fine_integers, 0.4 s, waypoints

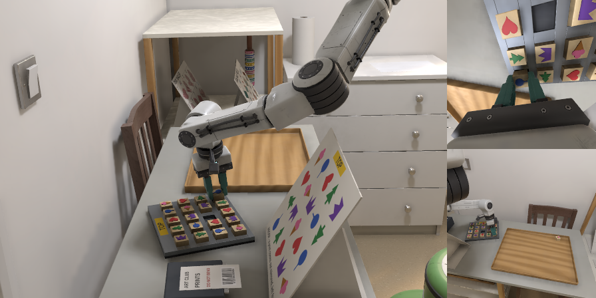R 740 76 42, -8 -19 -98, 93 35 -14, 29. Base. Camera 612 1366 660, 8 -93 -36, -100 -7 -3
74027,7611,4216,17480,25436,-3094,2888,0,0,0

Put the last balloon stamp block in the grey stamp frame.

74013,7810,3816,17626,25620,-1683,0,26,-15,-1
